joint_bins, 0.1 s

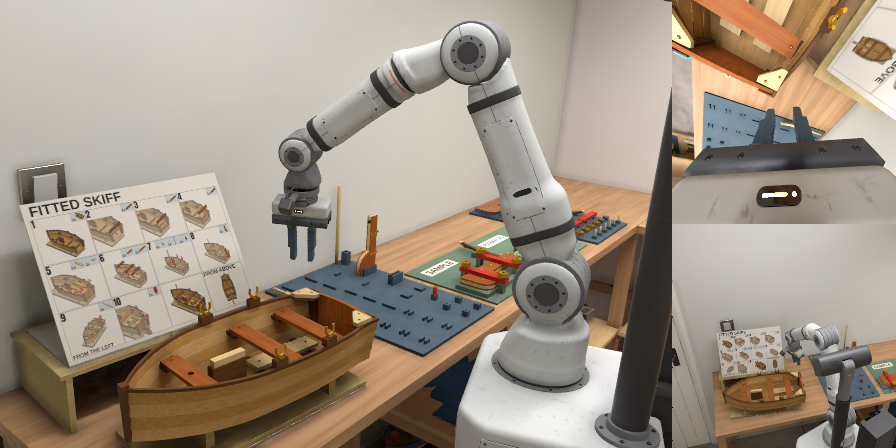R joints 5 19 109 -11 50 82, 547 -72 225, 3 -15 -99, 99 17 1, 25. Torso joints 528. Camera 46 1097 698, 33 -89 -30, -93 -36 4

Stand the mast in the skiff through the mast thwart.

136 128 126 124 126 112 58 128
